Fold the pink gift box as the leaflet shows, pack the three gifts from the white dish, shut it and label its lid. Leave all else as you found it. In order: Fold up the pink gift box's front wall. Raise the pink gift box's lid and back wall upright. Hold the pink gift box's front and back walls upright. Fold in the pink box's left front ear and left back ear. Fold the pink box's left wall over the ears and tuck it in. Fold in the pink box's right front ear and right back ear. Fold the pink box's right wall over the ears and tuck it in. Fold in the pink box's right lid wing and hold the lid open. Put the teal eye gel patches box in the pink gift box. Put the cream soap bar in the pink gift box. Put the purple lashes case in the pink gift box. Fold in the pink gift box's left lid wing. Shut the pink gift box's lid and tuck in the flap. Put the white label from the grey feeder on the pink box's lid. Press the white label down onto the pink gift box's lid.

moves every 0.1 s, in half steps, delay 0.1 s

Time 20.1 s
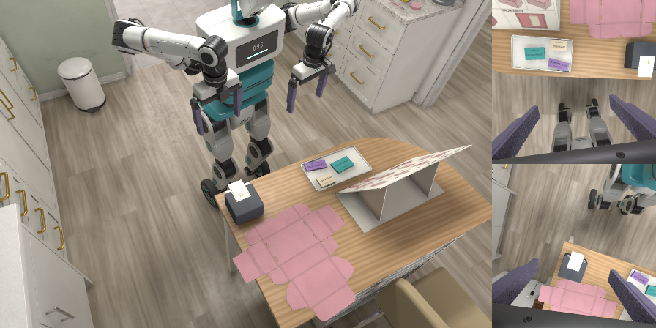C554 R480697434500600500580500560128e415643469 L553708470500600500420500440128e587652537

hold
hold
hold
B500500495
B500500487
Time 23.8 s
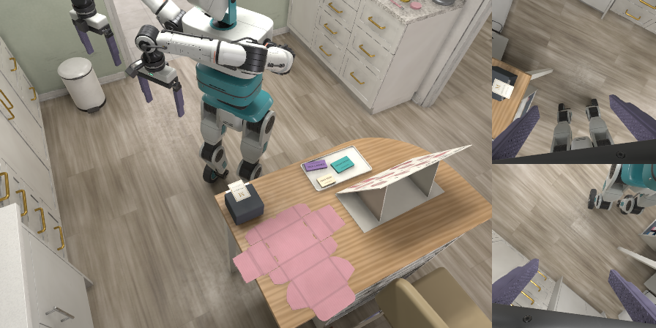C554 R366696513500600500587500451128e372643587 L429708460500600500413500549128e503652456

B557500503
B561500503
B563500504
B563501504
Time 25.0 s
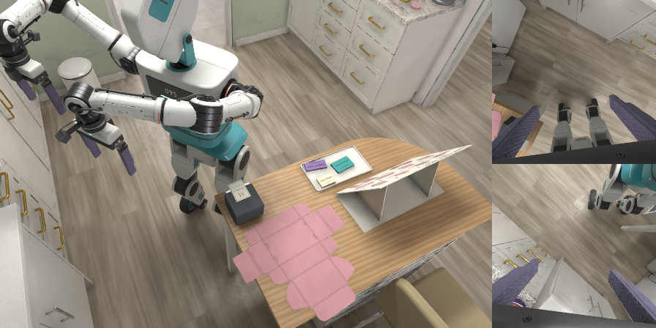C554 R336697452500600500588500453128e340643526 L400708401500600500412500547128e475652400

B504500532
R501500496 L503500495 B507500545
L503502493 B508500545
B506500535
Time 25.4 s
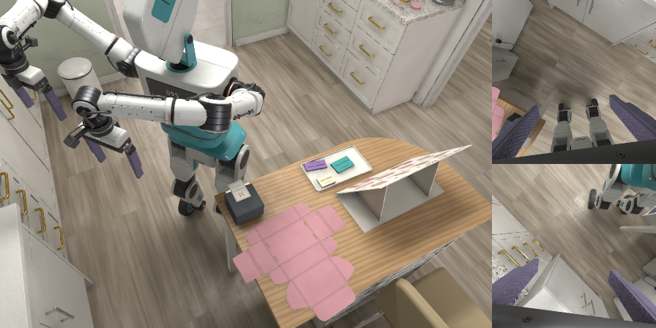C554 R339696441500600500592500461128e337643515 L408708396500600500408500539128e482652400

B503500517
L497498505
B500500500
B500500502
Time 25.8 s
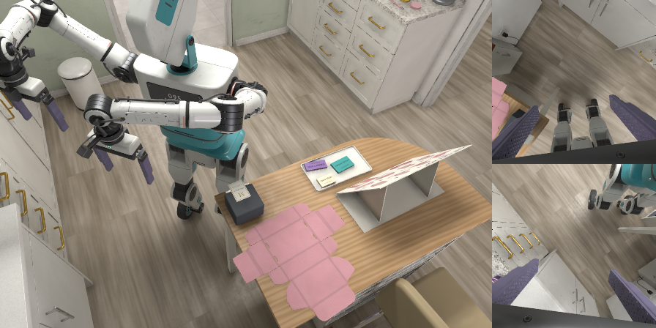C554 R343696432500600500594500467128e336643506 L414708391500600500406500533128e488652401

B501500505
B501500507
B501500508
B502500509
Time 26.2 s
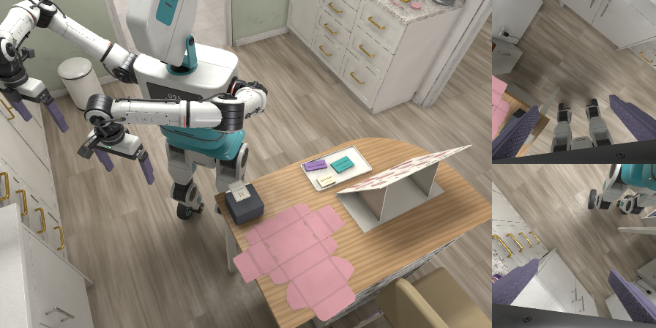C554 R344696431500600500595500468128e335643504 L415708391500600500405500532128e489652401

B502500510
B502500512
B502500513
B502500514
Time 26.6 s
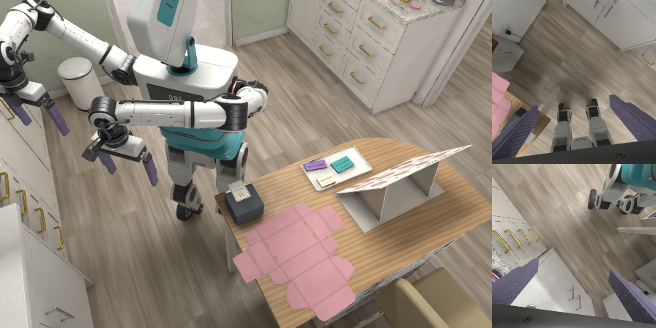C554 R345696426500600500596500471128e335643499 L418708389500600500404500529128e491652401

B502500514
B502500515
B503500516
B503500517
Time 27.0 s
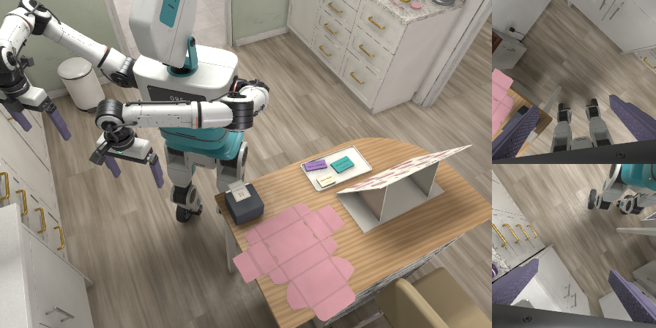C554 R348696421500600500597500475128e334643493 L423708387500600500403500525128e495652402

B503500517
B503500517
B503500517
B502500517
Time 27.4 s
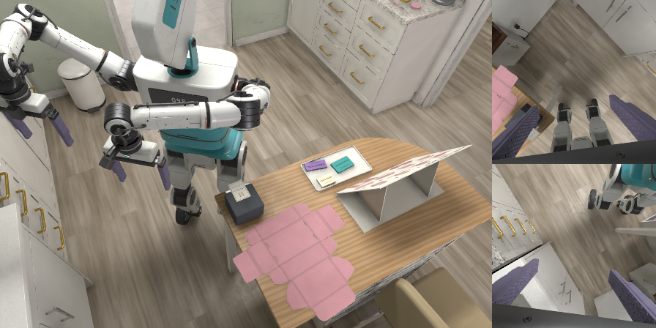C554 R352696414500600500598500480128e334643486 L428708384500600500402500519128e500652403

B502500517
B503500517
B503501517
B503501516
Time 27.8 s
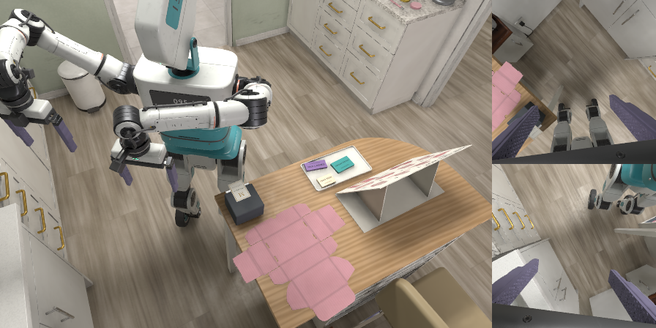C554 R356696408500600500599500486128e335643478 L434708382500600500401500514128e504652405

B502500515
B502499514
B502500513
B502500513
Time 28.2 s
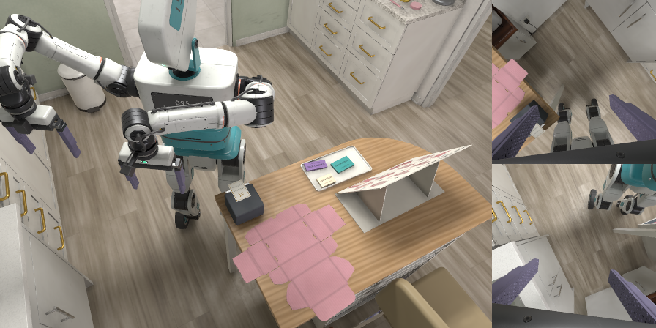C554 R360696402500600500600500490128e335643472 L439708380500600500400500509128e508652406

B502500512
B502500510
B501500509
B501500508
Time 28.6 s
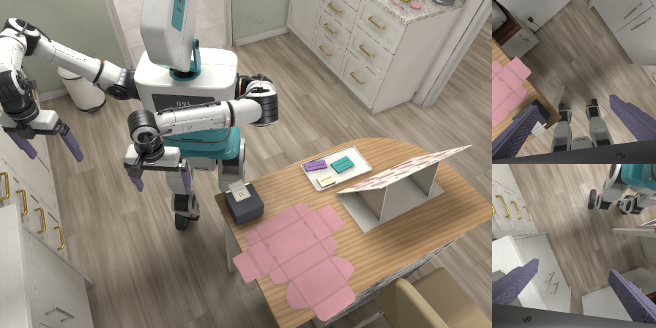C554 R363696398500600500600500494128e336643466 L443708378500600500400500506128e511652408

B501500506
B501500505
B501500504
hold
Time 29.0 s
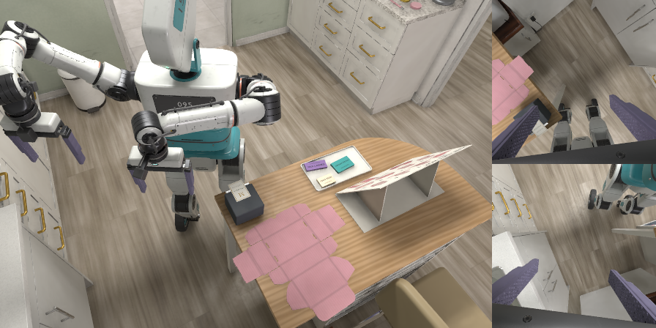C554 R365696396500600500600500496128e336643464 L445708378500600500400500504128e513652408

hold
hold
hold
hold
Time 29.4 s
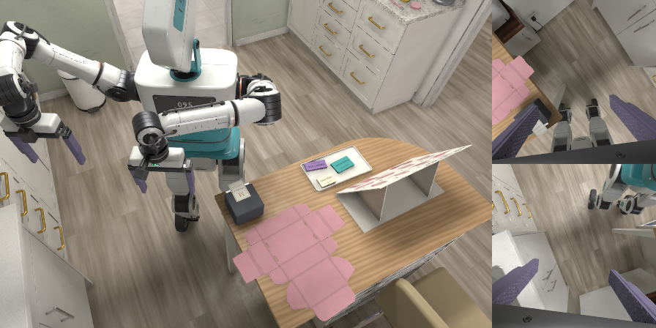C554 R365696395500600500600500496128e336643463 L445708378500600500400500503128e513652408

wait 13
B498500502
B492500511
B483500524
L503498504 B472499538
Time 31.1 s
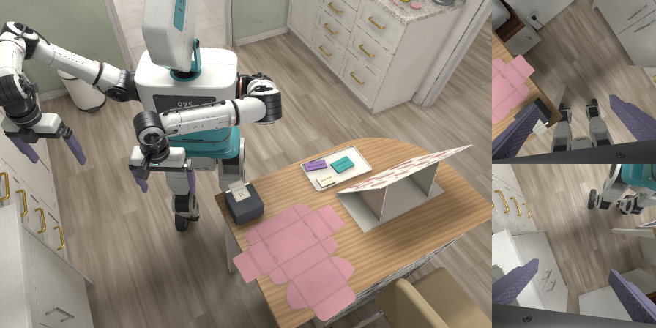C554 R366697395500600500600500498128e337643463 L447708378500600500400500502128e514652411

R503498504 B463498550
R502498502 L503498504 B456498559
B452497566
B449497570
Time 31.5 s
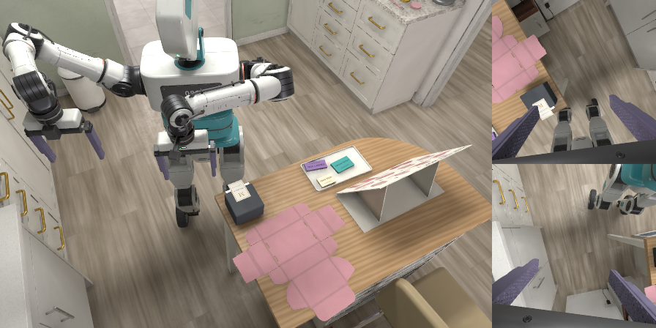C554 R380696399500600500599500512128e341643461 L462708394500600500401500488128e524652436

B448496572
B448496571
R500500500 B452497566
B458498558
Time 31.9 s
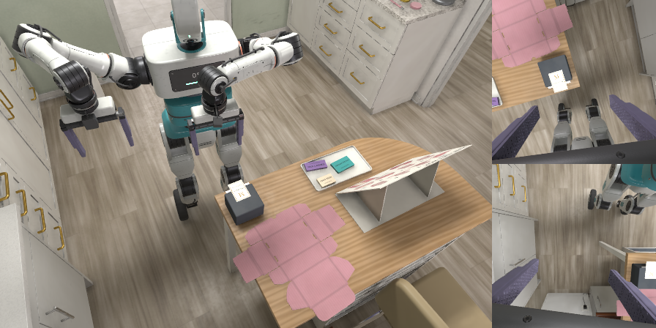C554 R400696408500600500594500534128e348643461 L481708422500600500406500466128e532652476

R500502498 B465498549
B473499537
B483500524
L499502496 B493500510
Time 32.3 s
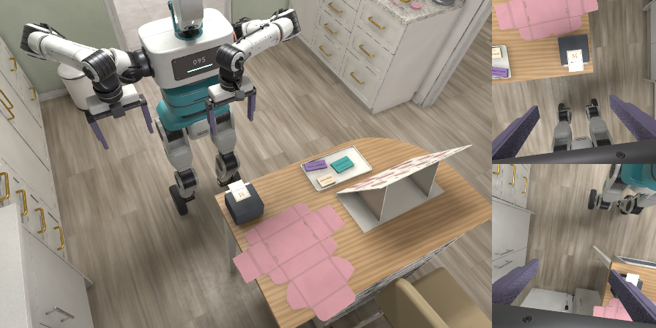C554 R412696418500600500588500548128e353643461 L490708444500600500412500452128e532652505

R499502496 L499502494 B499500506
R497502496 B501500513
B501500526
L503500504 B500500537
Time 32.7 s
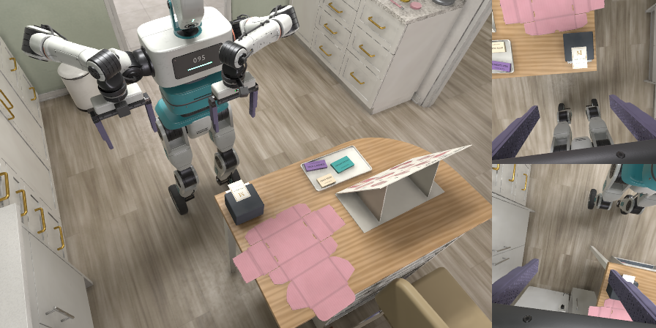C554 R415697418500600500586500551128e354643460 L492708446500600500414500449128e532653509

R504498501 B499500547
B499500556
R502500500 L500500502 B500500563
B500500569
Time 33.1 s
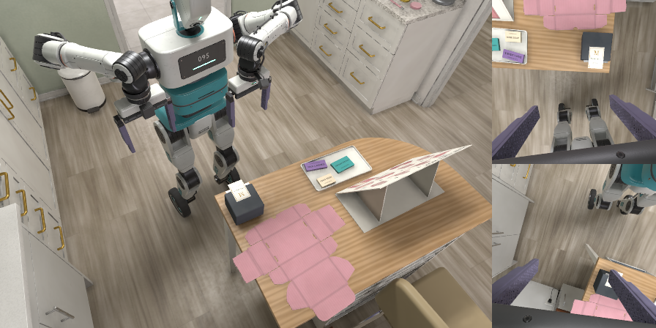C554 R433696416500600500578500563128e367643449 L505708455500600500422500437128e536653523

B500500573
B500500575
B500500576
B500500576
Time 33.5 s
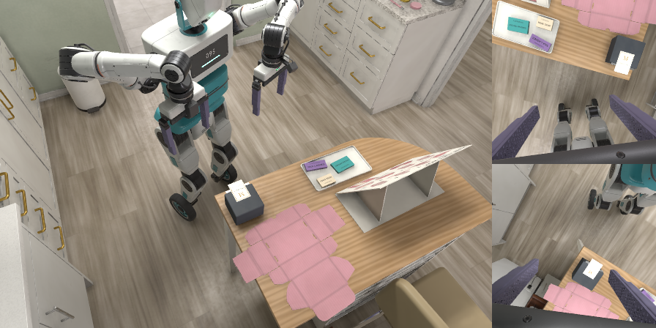C554 R462696418500600500562500578128e390643435 L523708472500600500438500422128e539653545

B500500574
B500500570
B500500564
B500500557
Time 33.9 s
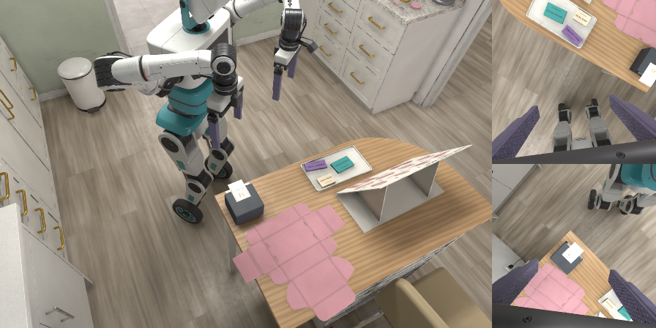C554 R490696426500600500543500590128e416643427 L537708493500600500457500410128e535653568

B500500549
B500500539
R498500498 B500500528
L500500498 B500500518
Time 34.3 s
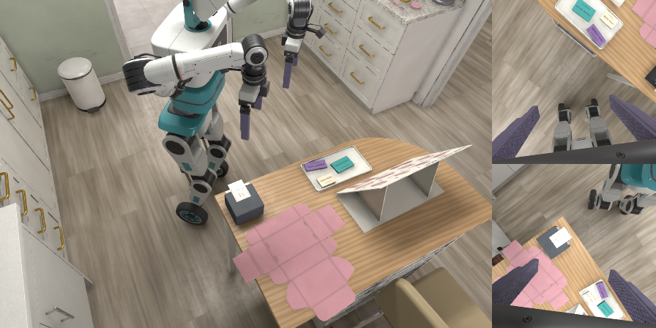C554 R507696436500600500528500596128e434643425 L544708509500600500472500404128e530653582

L499500496
R498500498 B504500495
B512500483
R502502498 B521500472
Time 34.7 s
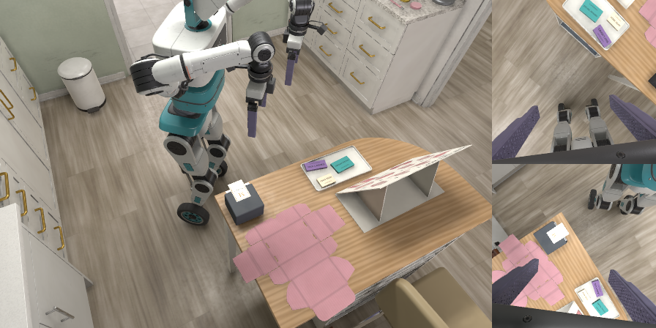C554 R510696437500600500526500597128e437643424 L545708512500600500474500403128e530653584

R504504497 L504502497 B529499461
B536498451
B542498443
R499500496 L499500496 B547497436
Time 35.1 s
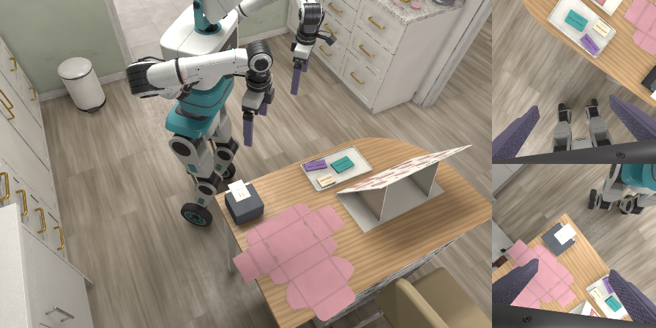C554 R509696426500600500537500593128e435643421 L552708496500600500464500407128e545653570

B551497430
B553496426
B555496425
R498500500 B555496424
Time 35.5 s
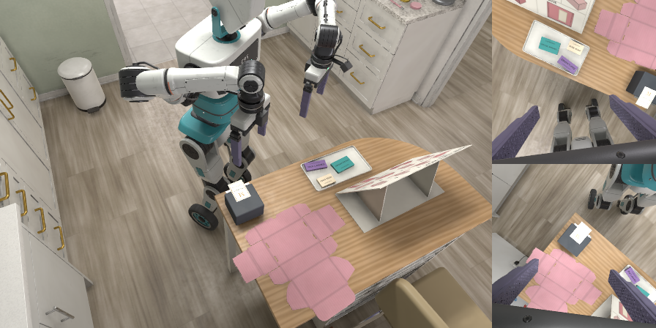C554 R503696406500600500556500583128e430643417 L560708465500600500445500417128e569653538

B554496425
B552497429
B548497434
B543497441
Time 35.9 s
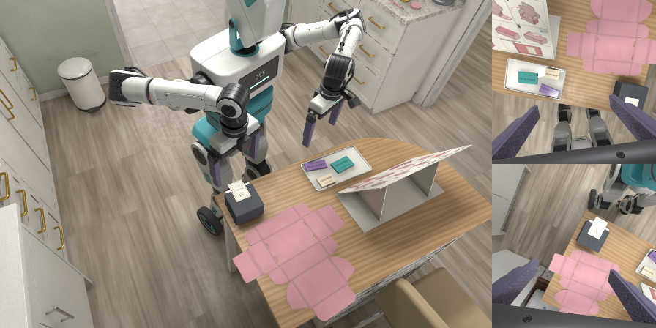C554 R492696386500600500573500568128e424643414 L562708430500600500427500432128e587653500

B537498449
B530499458
R500500502 B523499468
L501498504 B515500479
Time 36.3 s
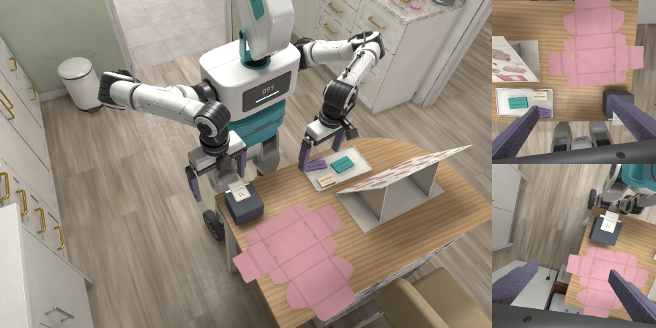C554 R482696374500600500583500555128e419643412 L558708406500600500417500444128e594653470

R500500502 B507500491
R502498502 L503498504
hold
hold
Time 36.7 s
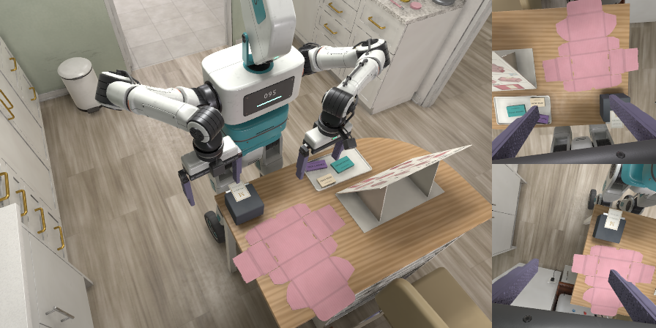C554 R480696371500600500585500552128e418643412 L557708401500600500415500448128e596653463

hold
hold
hold
R496500499500502498500
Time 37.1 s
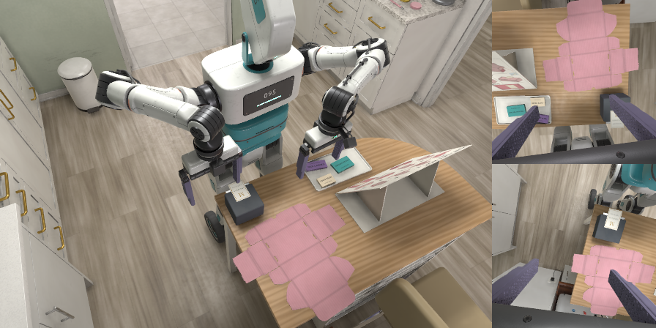C554 R480696371500600500585500552128e418643412 L557708401500600500415500448128e596653464

R491500495499504496500
R487498494499506496500
R483498493497510494500e480506512
R478500492496512490500e472510517
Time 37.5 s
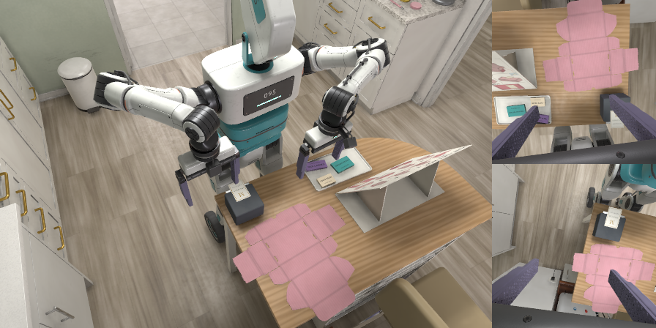C554 R478696370502600500587498550128e416644412 L557708401500600500415500448128e596653464

R474502492498512488500e466516516
R470504491498514488500e464522514
R470506489498516486500e462526515
R472508489499516484500e460532515
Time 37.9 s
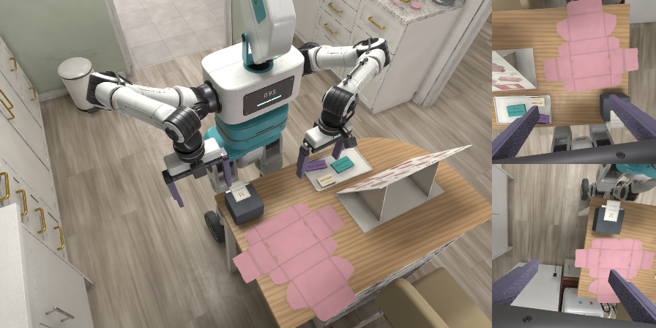C554 R473697368510599497591492541128e409648416 L557708401500600500415500448128e596652464

R472510491501514484500e460538515
R476516492501516482500e460544513
R482520491501516480500e460550513
R490522491502514477500e461556509
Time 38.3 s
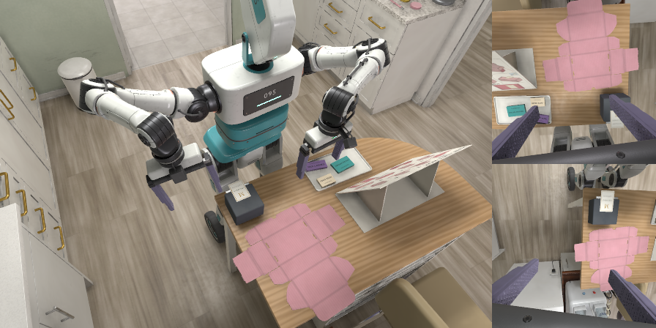C554 R467699366523597495593479530128e399657419 L557708401500600500415500448128e596653464

R499526494502510477500e466562502
R511528494504508475500e471568497
R524528496506506475500
R536526500506504475500
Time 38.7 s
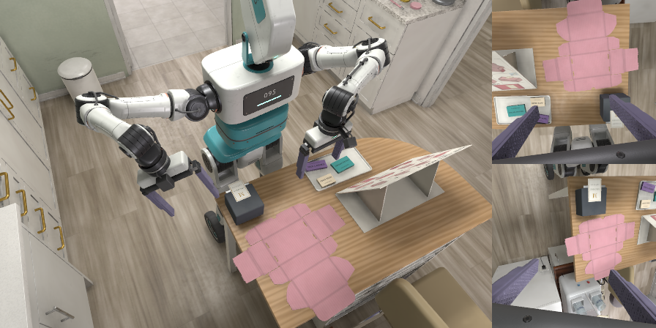C554 R467705364541591494590461521128e392671420 L557708401500600500415500448128e596652464

R549524504504500477500e494570479
R560522506504496477500e505568469
R570524506507492479500e513566459
R578526507507488483500e526564453
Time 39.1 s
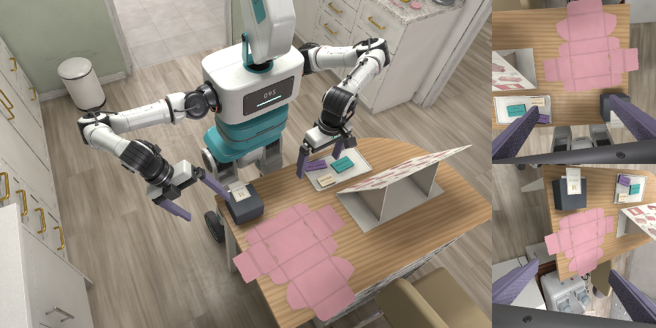C554 R477710365557582497581444519128e390686415 L557708401500600500415500448128e596653464

R585532510506486487500e534554448 Le500498502
R583542510505484493500e540540447
R577546509504482497500e544532450
R570554508503480504500e547520452
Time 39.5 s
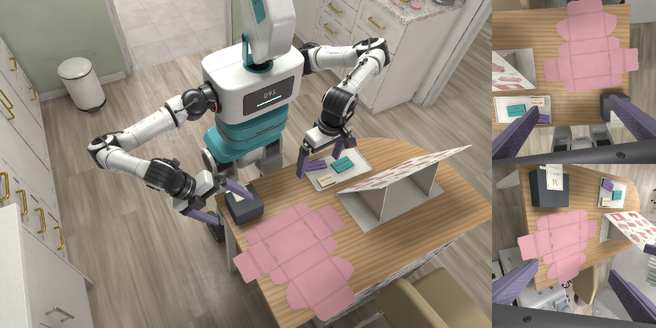C554 R495717367565576508572435524128e398699404 L557708401500600500415500448128e596652464

R564558509499480508500e551510453
R561558510496480513500e555504454
R555560513494480515500e554496458
R549558514492478515500e554492462
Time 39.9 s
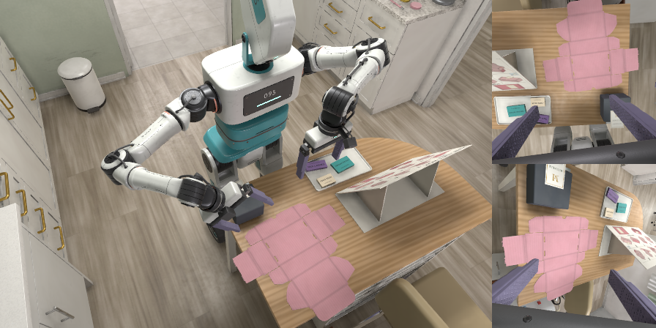C554 R510730369558579518571440536128e410702393 L557708401500600500415500448128e596652464

R542554511491480518500e557488464
R536552508489480518500e555480468
R529548505487480518500e550472473
R521546503485482521500e549470477 Le502498502
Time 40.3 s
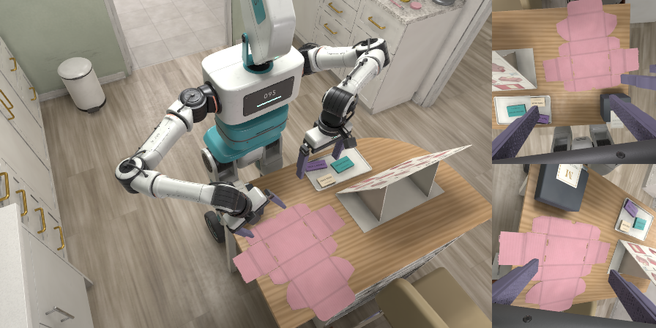C554 R520742371544588521572452551128e422699385 L557708401500600500415500448128e596653464

R513542496483484521500e548472482
R507536491483486519500e540466487
R502530487483486519500e539466489
R499524484483488519500e537470492
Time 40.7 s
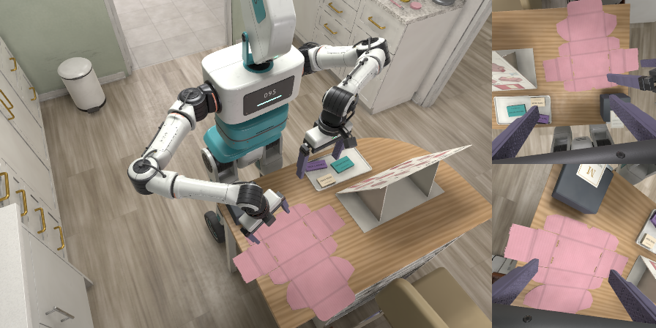C554 R523752371527595515570470565128e433692380 L557708401500600500415500448128e596652464

R495520481485490517500e534470494
R493518481486490515500e528470497
R493512481486492515500e524474498
R490508479488494512500e522480498
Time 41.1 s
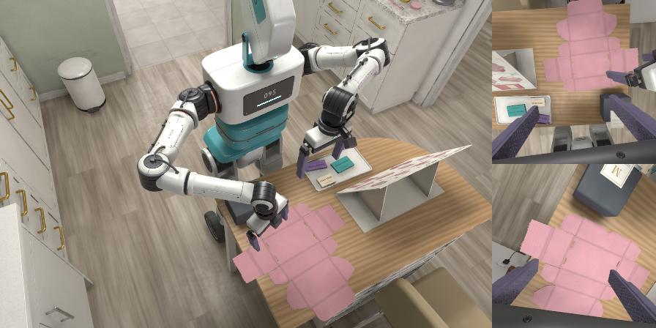C554 R522757367513599505567488574128e440685379 L557708401500600500415500448128e596652464

R491506483490494510500e516478501
R491504485491496508500e514482502
R494502489493498507500e510490500
R497502492497498505500e508492501
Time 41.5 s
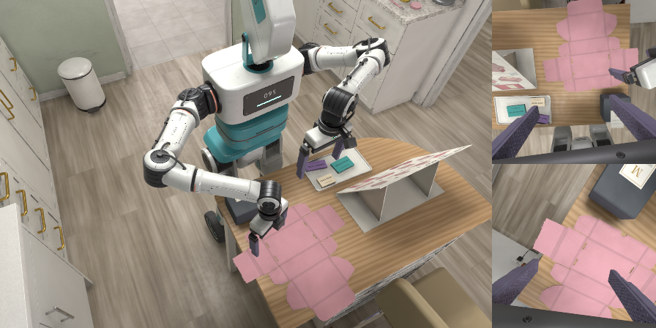C554 R521758363505600497564499577128e444681379 L557708401500600500415500448128e596652464

Re502498500
hold
hold
hold
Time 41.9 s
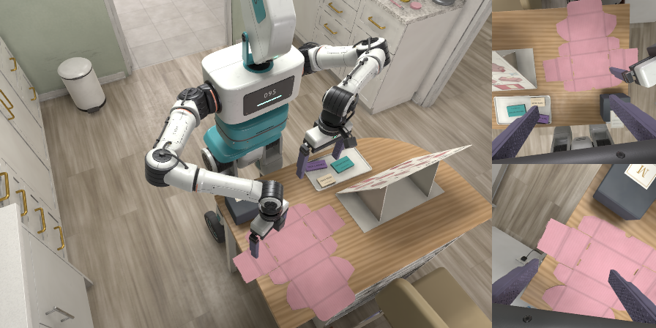C554 R520758362503600496563502577128e445680379 L557708401500600500415500448128e596652464

L500504502500500500490
R509506505 L493522507
R517512507500500500494 L486546515498500502474
R524518508 L481570521498498502500
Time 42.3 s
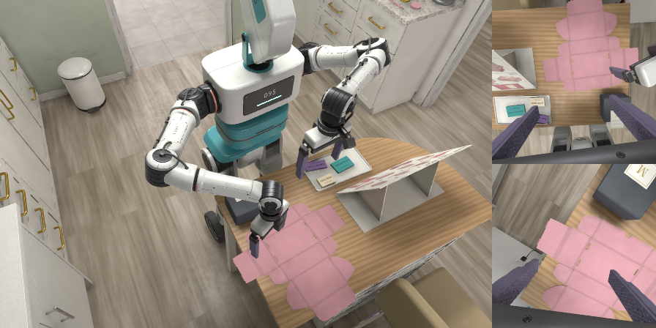C554 R521759362503600496563502577128e446680379 L556710402500600500415500448128e597653464

R528520509498500500490 L478586526499498504468
R535524512 L472596529499498504500
R539528514500500500486 L471602531497498505481e520528499
R541530515 L471604531497498505500e515528495
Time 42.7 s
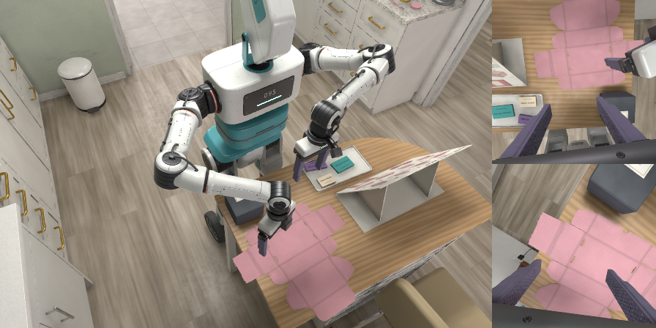C554 R527763365502600495563502577118e452682378 L551728407498600499415497447082e603659464

R543532515500500498496 L471602531499500504481e510532490
R541530515 L471602531499500504500e506534485
R537528514500500500497 L471602531497498505485
R532524511 L473596531497498505500
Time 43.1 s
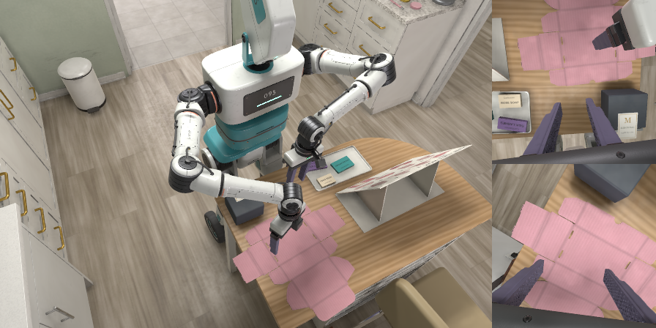C554 R536770368503600495563502577109e462685377 L545751414495600497416494446044e605666462

R528520509 L476586528499498504491
R524516508 L479568522
R519512507 L484550515498500502500
R511508504 L491528508e493504493
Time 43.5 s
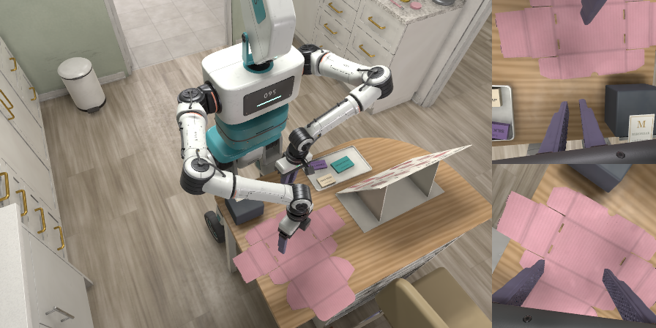C554 R543775370502600495563502577106e469688378 L539770420492600495417491445020e604674458

R502502502500500498497 L498508502e496496499
Re500492500 Le500498500
hold
R500500502
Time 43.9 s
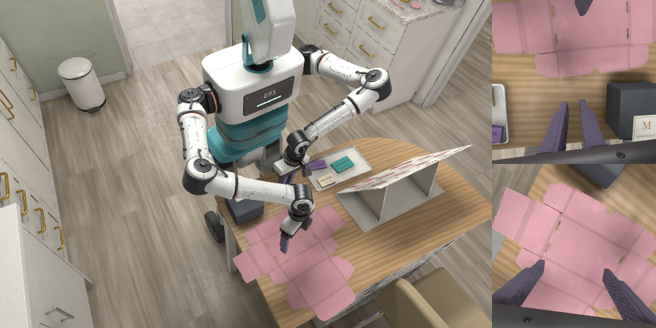C554 R544776371503600495563502577106e470688378 L538774421492600495417490445020e604675457

hold
hold
hold
R500518500 L503518493501500496500
R500536500 L506536489503500493500
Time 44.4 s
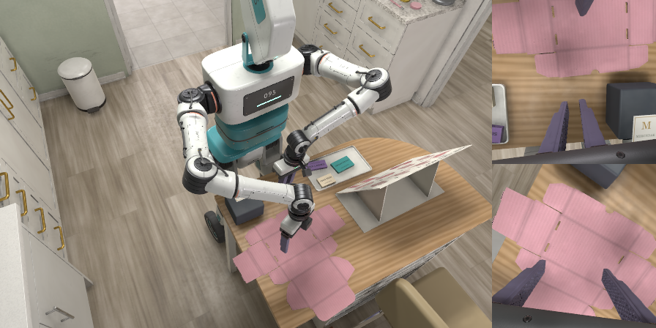C554 R544776371503600495563502577103e470687378 L538774421492599495417490445020e604675457

R500550500 L508548485505500493500
R498552498 L511552484505500493500
R498548500500500502500 L510548486505500493500
R500540500 L508540488503500493500
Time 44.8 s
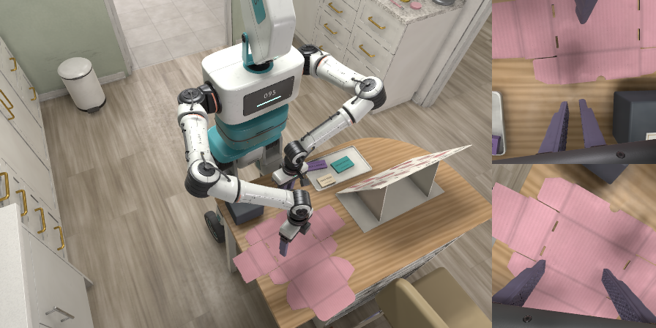C554 R544786371503600495563502577103e471693378 L540784418497600498417496445020e599681452

R500532500 L506532489501500494500
R500524500 L503524491501500496500
R498524500 L501512496502500498500
R500522500
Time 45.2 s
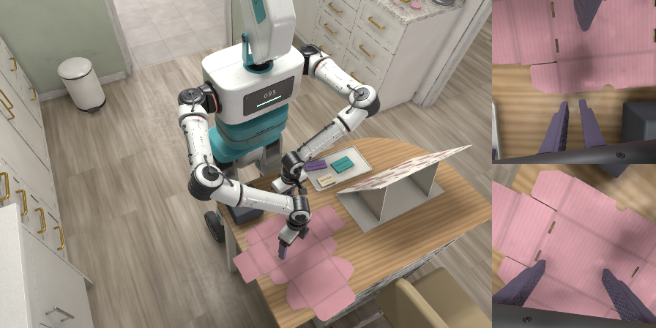C554 R544793371502600496563502577103e473697378 L541791416501600500417501445020e596686449

R500518500
R500520500498500500500
R498520500
R498520500
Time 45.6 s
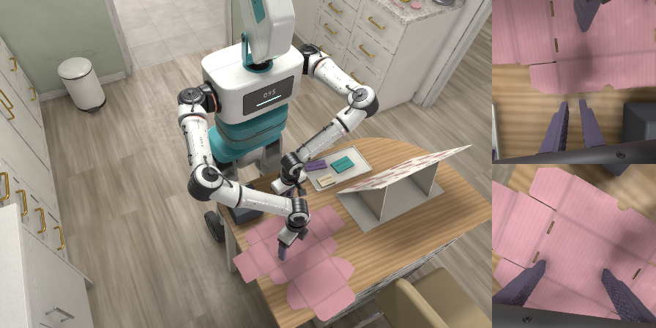C554 R544795371503600496563501578102e473698378 L541791416502600501417502445020e595686449

hold
hold
R494528499 L503512495
R490534500 L505524493
